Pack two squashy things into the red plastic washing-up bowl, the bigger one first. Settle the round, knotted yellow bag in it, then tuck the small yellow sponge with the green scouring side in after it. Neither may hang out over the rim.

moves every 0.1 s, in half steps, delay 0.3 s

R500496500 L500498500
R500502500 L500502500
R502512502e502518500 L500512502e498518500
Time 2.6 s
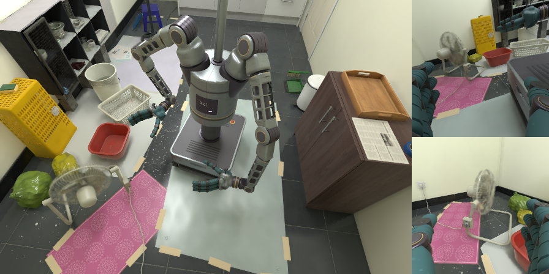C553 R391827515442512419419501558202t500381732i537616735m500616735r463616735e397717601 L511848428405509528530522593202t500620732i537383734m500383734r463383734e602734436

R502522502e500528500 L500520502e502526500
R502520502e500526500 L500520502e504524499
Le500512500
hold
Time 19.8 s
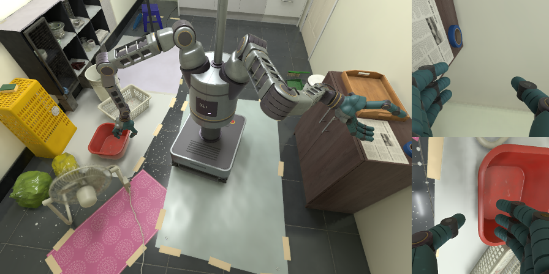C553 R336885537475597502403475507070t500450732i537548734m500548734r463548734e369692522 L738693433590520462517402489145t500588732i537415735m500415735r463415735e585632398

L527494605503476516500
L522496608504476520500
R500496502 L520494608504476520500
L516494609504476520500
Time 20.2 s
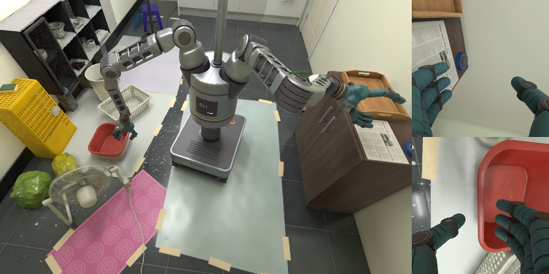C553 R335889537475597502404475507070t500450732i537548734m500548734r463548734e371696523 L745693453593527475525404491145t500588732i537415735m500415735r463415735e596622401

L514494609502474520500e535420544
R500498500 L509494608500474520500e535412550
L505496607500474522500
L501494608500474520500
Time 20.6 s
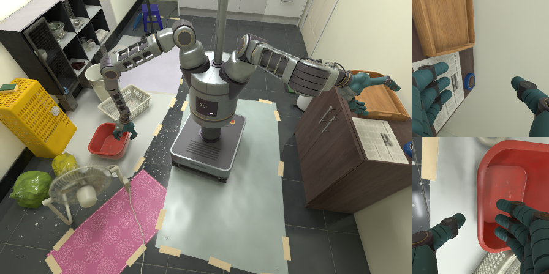C553 R335889538474597502404474507070t500450732i537548734m500548734r463548734e370696523 L749693479591542493541409494145t500588732i537415735m500415735r463415735e605607409

L497494609498474521500
L495494605498476521500
L496494601498476521500
L497496586499480516500
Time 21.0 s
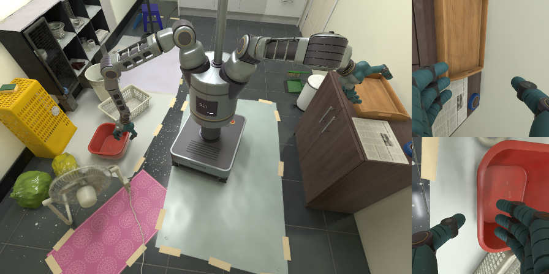C553 R335889538474597502404474507070t500450732i537548734m500548734r463548734e370696524 L749693500584553507553415502145t500588732i537415735m500415735r463415735e614589423

L497496566498484513500
L499498535
L500498512500494502500
hold
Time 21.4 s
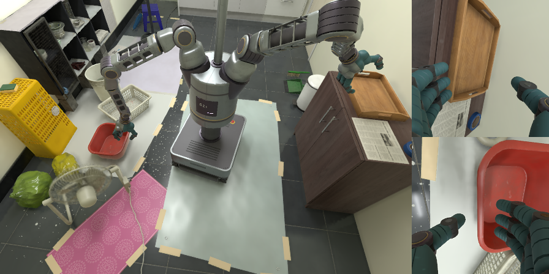C553 R335889538474597502404474507070t500450732i537548734m500548734r463548734e371696524 L747692521574565518564424513145t500588732i537415735m500415735r463415735e620573439

L502498498
L502498500500500500500
hold
R500500500t500506500i500495500m500495500r500495500 L503504504500502502500
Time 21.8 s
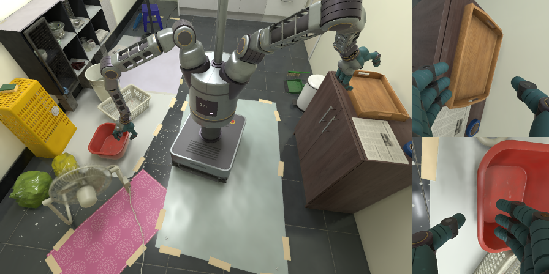C553 R335889537474597502404474507070t500450732i537548734m500548734r463548734e371696523 L747692523573565520564424514145t500588732i537415735m500415735r463415735e620572440

R498504500t500512500i500489500m500489500r500489500 L503510505499504504500
R496512501t500512500i500488500m500488500r500488500 L502520512498508509500
R494520501t500503499i500499500m500499500r500499500 L502532518497510515500
R492528500t500510497i500495499m500495499r500495499 L504540522498514519500
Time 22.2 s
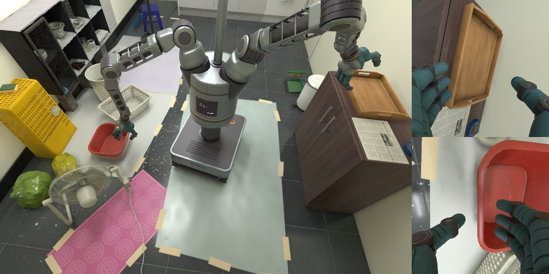C553 R335889537474597502404474507066t500452732i537546734m500546734r463546734e371697523 L747693523572566520565425513145t500588732i537415735m500415735r463415735e621571442

R488528500t500502500i500499500m500499500r500499500 L507544523496516519500
R490530502t500509498i500494499m500494499r500494499 L505546524496518521500e554486577
R490530500498502502500t500512497i500493499m500493499r500493499 L505544524496518521500e559516541
R492532500t500499500i500501500m500501500r500501500 L505548524496518523500e567546509
